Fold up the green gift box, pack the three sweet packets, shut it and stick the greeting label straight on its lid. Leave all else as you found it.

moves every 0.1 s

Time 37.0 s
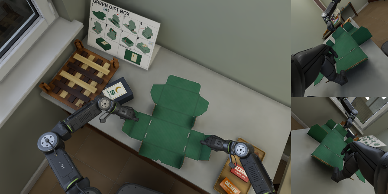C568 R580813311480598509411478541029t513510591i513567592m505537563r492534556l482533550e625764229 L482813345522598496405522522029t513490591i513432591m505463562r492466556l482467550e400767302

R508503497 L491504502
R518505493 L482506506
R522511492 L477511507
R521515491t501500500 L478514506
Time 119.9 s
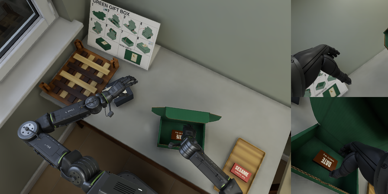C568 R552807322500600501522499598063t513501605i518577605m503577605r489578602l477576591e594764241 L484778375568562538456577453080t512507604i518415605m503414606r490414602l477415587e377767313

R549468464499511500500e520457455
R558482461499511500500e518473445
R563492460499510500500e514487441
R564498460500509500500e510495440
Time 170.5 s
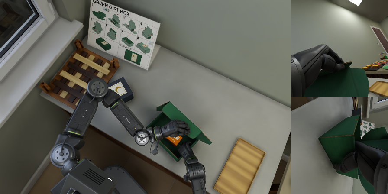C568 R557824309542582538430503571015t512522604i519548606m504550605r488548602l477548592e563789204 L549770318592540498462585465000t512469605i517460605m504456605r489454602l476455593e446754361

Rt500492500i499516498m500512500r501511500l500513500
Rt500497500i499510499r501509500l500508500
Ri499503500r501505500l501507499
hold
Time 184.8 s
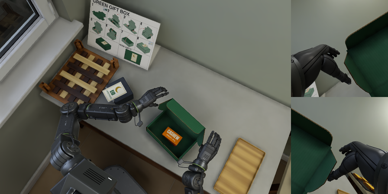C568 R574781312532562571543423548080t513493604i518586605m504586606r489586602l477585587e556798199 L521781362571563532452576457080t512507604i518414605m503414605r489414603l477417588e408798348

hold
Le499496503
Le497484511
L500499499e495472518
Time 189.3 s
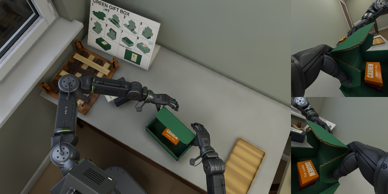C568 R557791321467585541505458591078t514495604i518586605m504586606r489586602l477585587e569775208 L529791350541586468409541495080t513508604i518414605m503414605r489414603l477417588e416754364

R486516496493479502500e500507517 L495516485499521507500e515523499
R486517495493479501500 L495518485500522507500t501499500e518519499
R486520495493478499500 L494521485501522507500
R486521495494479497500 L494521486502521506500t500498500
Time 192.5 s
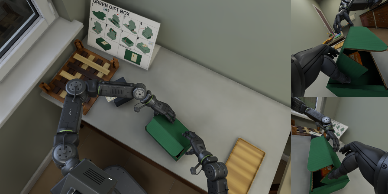C568 R548785308457587525492469595071t513499605i517582606m504584605r489583602l477583588e570772204 L525802342524590465411535530077t513504604i517414605m503414605r489414603l477416588e421764364

R478478492493518516500t500503500i500497500m500496500r500495500
R474486502493518516500t500502500i500496500m500496500r500495500l500497501 Li500507502
R470495512493518516500t500501500i500496500m500496500l500497501
R466502520493518516500t500499500i500501500m500501500
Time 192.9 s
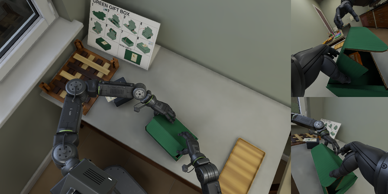C568 R539780309447580528516477596063t513502605i517577606m504579605r489578602l477579590e571768201 L525802342524590465411536530077t513504604i517415606m503414605r489414603l477416588e421764364

R462509527493518515500t500508500i500497500m500498500l500499501
R460515532493518515500t500501500i500499500
R463518532495514512500t500506500i500497500 Li500505501
R470518528497509508500t501516499i500491500m500494500
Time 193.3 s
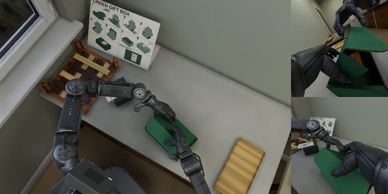C568 R527785319441574532536489593057t513507605i517575606m504577605r489577602l477578590e571772213 L525802343524590465411536530077t513504604i518415606m503414605r489414603l477416588e421764364

R481515520t500497500i501500500m500499500
R490511511i500503500
R496507505
R499505501 Li500505501
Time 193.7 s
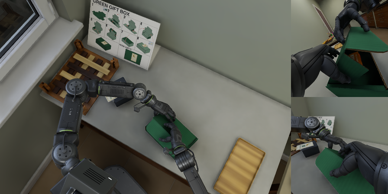C568 R523789323440573533538490592060t513503605i517576606m504576605r489577602l477578591e569776219 L525802343524590465411535530077t513504604i518415606m503414605r489414603l477416588e421764364

R500504500 L501497505500499501500
L505491516499498501500i500504501
L512487527497495503500t500499500
L520487535493490505500i500498499
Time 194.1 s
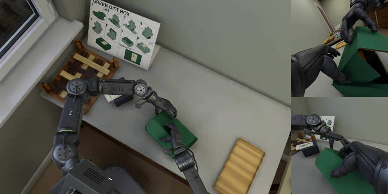C568 R524789323440573533538490592061t512502605i517576606m504576605r490577602l477578591e569776219 L527800348524590464410534526074t513504604i518419606m503414605r489414603l477416588e423763364

Rr500499500 L525491536490485507500i500496499
L527496535488482508500t500502501i500496499e527495498
L528500530488481509500t500503500e529494497
L530504525488481509500i500499500e533494496
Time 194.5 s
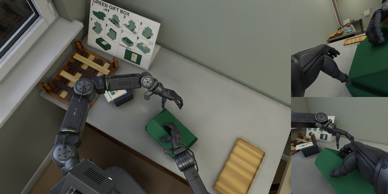C568 R524789323440573533538490592061t513502605i517576606m504576605r490577602l477578591e569776219 L535799358523587457405529508078t512506604i518415605m503414605r489414603l477416588e431762363

L533510515487481510500t500501500e535499493
Rr499500500 L538517502487482510500t500501500e539502490
L541525487488483509500e542506488
L542532473489486508500e542509485
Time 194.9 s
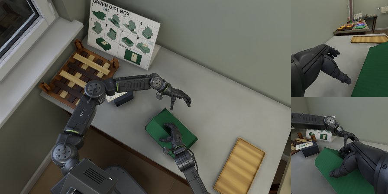C568 R524789323440573533538490592061t513502605i517576606m504577605r490577602l477578591e569777219 L547803361523583449403517485080t512507604i518415605m503414605r489414603l477416588e443762361

L536532467492489506500
L526527468
Rr499499500 L515518475
L506509485
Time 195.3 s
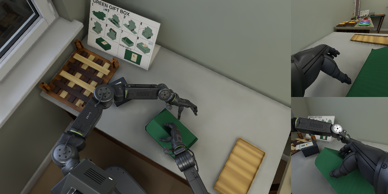C568 R524789323440573533538490592061t513502605i517576606m504577605r490577602l477578591e569777219 L557812351523580445404511475080t512507604i518415605m503414605r489414603l477416588e452765357

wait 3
Rr499499501
hold
hold
L499499499
hold
hold
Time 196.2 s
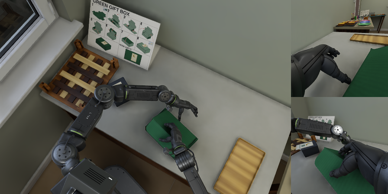C568 R524789323440573533538490592061t513502605i517576606m504577605r489577603l477578591e569777219 L557813350524580445404511475080t512507604i518415605m503414605r489414603l477416588e453765357

R500506500505501495500t500503500i500497500m500495500r500501500l500496501
R501510501509501490500t500508500
R502512501512501488500t500502500m500499500l500495501
R503510502512501488500t500502500i500497500m499501500l500496500
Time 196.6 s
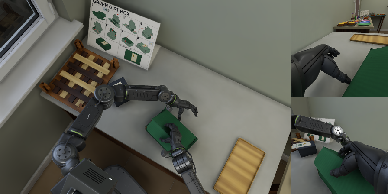C568 R525792323448575540537478590056t513505605i517574606m504574605r489578603l477573592e568779217 L557813350524580445404511475080t512507604i518415605m503414605r489414603l477416588e453765357

R504509503513501487500t499502500
R504508503513500486500t499498500i500497500r500501500
R502509501513500487500i500497500
R499510498512500488500t499505500i500499500m500498500l500499500e492515491
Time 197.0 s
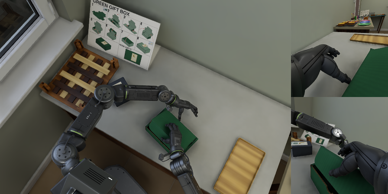C568 R526795325457575550534462586057t515503605i517570606m503575605r489579603l477571591e566784215 L557813350524580445404511475079t512506604i518415605m503414605r489414603l477416588e453765357

R497511496511500489500t499520498i500493499m500494499r500499500
R495512495510500489500t500532495i500487498m501491499r501497500
R493516495512500488500t500530493i500486498m501492499 Lt501502500
R492519494513500487500t500521494i500483497m500489498l500498500
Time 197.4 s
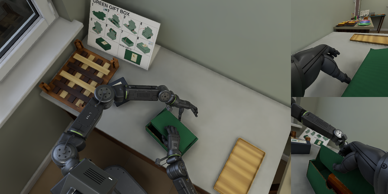C568 R525799324468573561528446580029t515525603i518566605m504568605r490576603l477570591e563790211 L557813350523580445404511475079t512506605i518415605m503414605r489414603l477416588e453765357

R493516495510500490500t499507498i500486498m500490499r500498500l500493500 Lt502502499
R495510496506500494500t500499500i499490499m500493500r500499500l500490500
Rt501498501i499495500m500496500 Lt501500500
Rt502498501i499498500m500498500 Lt499499501
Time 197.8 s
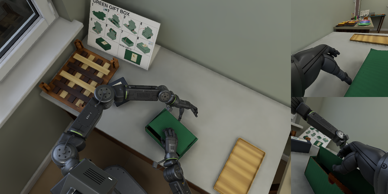C568 R524802323473570566524439575030t514520604i517561605m504564605r490575603l477561591e559796207 L557813349524580445404511475080t514508604i518415605m503414605r489414603l477416588e453765357

Rt501499500
Rt500499500i500499500m500499500
Rm499500500
Rt498500500i500499500
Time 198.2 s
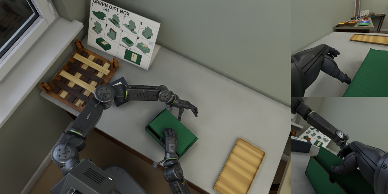C568 R524803323473570566524439575036t516515605i517562606m503564605r490575603l477560591e559796207 L557813350524580445404511475079t512506604i518415605m503414605r489414603l477416588e453765357

Ri500499500r500501500
hold
Rt497501500m501500500
Ri500499500 Lt501501500
